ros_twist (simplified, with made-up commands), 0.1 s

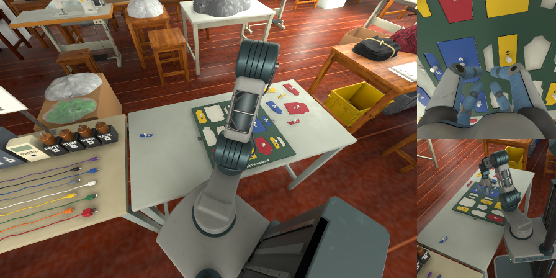R 261 -491 70, 0 -1 -100, 99 11 0, 30, tips 0 -24 158, 25 0 158, 0 25 158, -24 0 158. Base. Head -48 54. Camera -11 109 722, 39 -44 -81, -74 -67 0

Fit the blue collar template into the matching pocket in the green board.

twist: {linear: {x: 0.177, y: 0.209, z: -0.002}, angular: {x: 0.00, y: -0.03, z: -0.81}}
gripper: {position: 0.030}
thumb: {thumb_x: 0.000, thumb_y: 0.000, thumb_z: 0.000}
index: {index_x: 0.000, index_y: 0.000, index_z: 0.000}
middle: {middle_x: 0.000, middle_y: 0.000, middle_z: 0.000}
ring: {ring_x: 0.000, ring_y: 0.000, ring_z: 0.000}
cmd_vel: {linear: {x: 0.000, y: 0.000}, angular: {z: 0.00}}
head: {pan: 0.00, tilt: 0.00}
